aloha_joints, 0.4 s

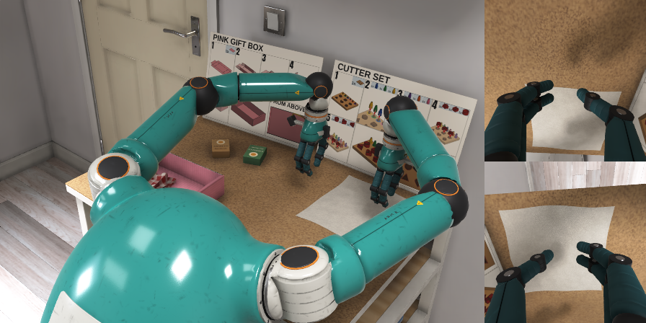R joints 119 52 -70 71 94 -99 -131, 620 -155 95, -1 -1 -100, -100 5 1, 35, tips 0 -27 145, 12 25 147, -12 25 147. L joints 130 41 -87 63 -74 90 47, 623 67 95, -1 0 -100, 100 -4 -1, 35, tips 0 27 145, 12 -26 146, -12 -25 147. Torso joints 343. Base. Camera -494 -564 897, 67 52 -53, 62 -79 0
[2.274, 0.720, -1.527, 1.096, -1.284, 1.571, 0.818, 0.28, 0.000, 0.027, 0.145, 0.012, -0.026, 0.146, -0.012, -0.025, 0.147, 2.077, 0.909, -1.221, 1.242, 1.646, -1.728, -2.286, 0.28, 0.000, -0.027, 0.145, 0.012, 0.025, 0.147, -0.012, 0.025, 0.147, 0.343, 0.000, 0.000, 0.000]

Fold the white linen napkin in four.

[2.274, 0.722, -1.527, 1.098, -1.284, 1.571, 0.818, 0.28, 0.000, 0.027, 0.146, 0.012, -0.026, 0.146, -0.012, -0.025, 0.147, 2.077, 0.907, -1.221, 1.242, 1.646, -1.728, -2.285, 0.27, 0.000, -0.027, 0.145, 0.012, 0.025, 0.147, -0.012, 0.025, 0.147, 0.343, 0.003, -0.011, -0.004]
